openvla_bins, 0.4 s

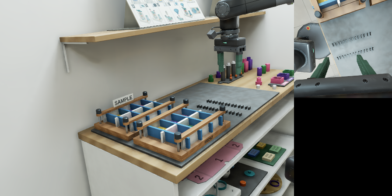R 318 -108 1005, 10 95 30, -56 -20 80, 70. Base. Camera 414, -9 -95 -30

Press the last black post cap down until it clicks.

done
